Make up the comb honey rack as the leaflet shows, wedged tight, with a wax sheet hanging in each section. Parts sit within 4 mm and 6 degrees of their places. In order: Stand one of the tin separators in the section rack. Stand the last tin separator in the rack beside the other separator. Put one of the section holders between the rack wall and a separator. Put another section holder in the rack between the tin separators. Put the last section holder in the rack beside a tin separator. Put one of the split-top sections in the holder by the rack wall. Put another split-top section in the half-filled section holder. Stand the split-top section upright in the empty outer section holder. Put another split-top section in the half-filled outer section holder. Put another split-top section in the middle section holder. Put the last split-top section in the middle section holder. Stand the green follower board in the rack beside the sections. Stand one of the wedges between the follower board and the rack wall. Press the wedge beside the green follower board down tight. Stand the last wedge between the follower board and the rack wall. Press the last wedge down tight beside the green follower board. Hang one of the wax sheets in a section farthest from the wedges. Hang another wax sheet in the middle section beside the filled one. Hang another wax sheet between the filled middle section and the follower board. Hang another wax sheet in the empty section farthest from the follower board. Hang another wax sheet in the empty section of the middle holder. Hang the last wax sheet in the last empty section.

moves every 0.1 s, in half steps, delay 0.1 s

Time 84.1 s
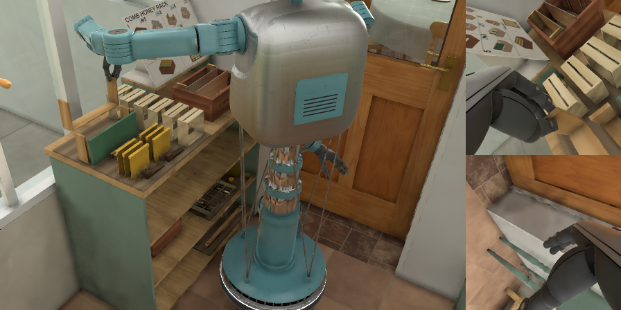C536 R615807641539552424577527558096t515488623i521606624m504606625e603706665 L393701645491599487449484415002t515464624i524446625m506446625e419642573

L589462550
L594472553498500500500
L593478558498500500500e495494531
L591482562498500500500
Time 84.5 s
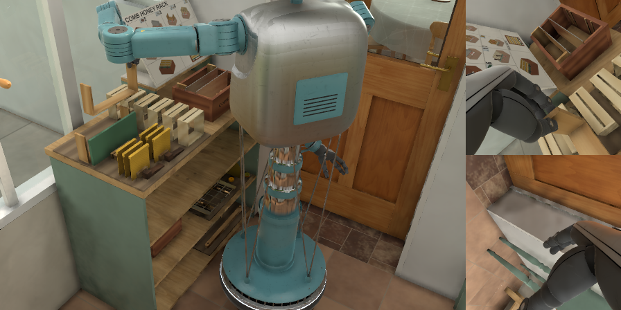C536 R615807641539552424577527558096t515488623i521606624m504606625e603706665 L411693655490598485449482416002t515464624i524446625m506446625e419641574

L588486567498500500500
L587494571
L585496573498500500500
L583498575e505502582
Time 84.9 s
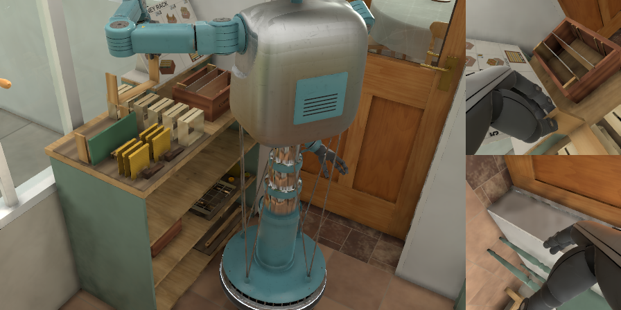C536 R615807641538552424577527558096t515488623i521606624m504606625e603706664 L430691670490598484449481416002t515464624i524446625m506446625e418641586

L581498576m500509496e510496584
L581500576498500500500e516498586
L581500576
L581500576498502502500
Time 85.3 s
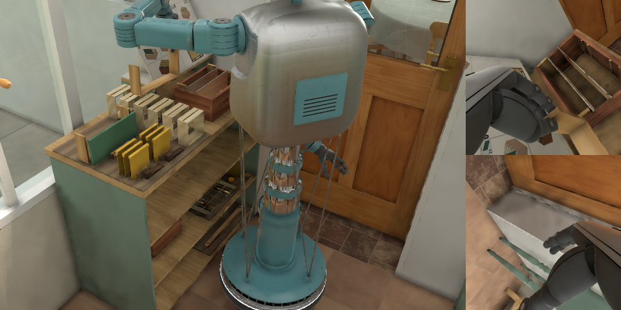C536 R615807641539552424577527558096t515488623i521606624m504606625e604706665 L448690686490598482449480416002t515464624i524447625m507446625e420641604

L581500576
L581500576
L581498576500500500500t503477490i497511496
L581498576498500502500
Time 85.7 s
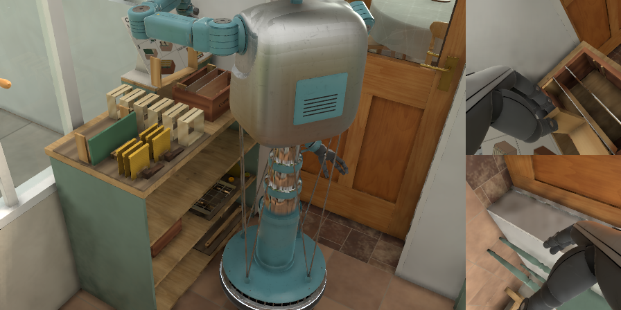C536 R615807641538552424577527558096t515488623i521606624m504606625e603706665 L465690703489598482449478417002t515464624i524447625m507446625e428642624

L581500576e568490580
L581504574
L579518572500500500500
L572536565
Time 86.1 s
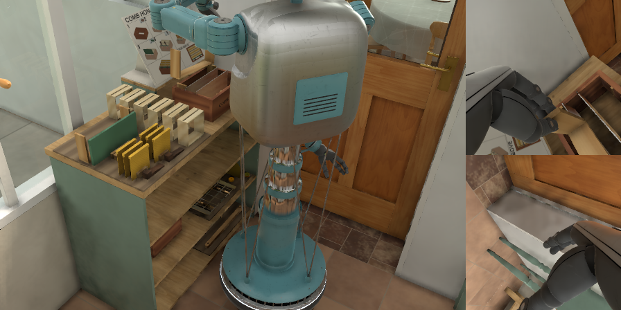C536 R615807641538552424577527558096t515488623i521606624m504606625e603706665 L483691719488597480449477417002t515464624i524447625m507446625e443641642

L553544550500500502500
L533542531
L514526514
L503510504
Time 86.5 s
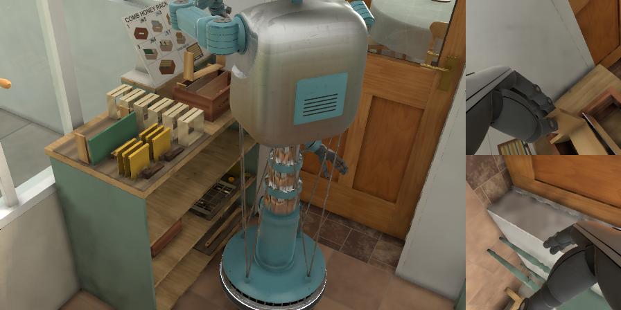C536 R615807641538552424577527558096t515488623i521606624m504606625e603706665 L493699728487597480449476417002t515464624i524447625m507446625e458645652

hold
hold
L500502500500496500500
L500506502502494500500
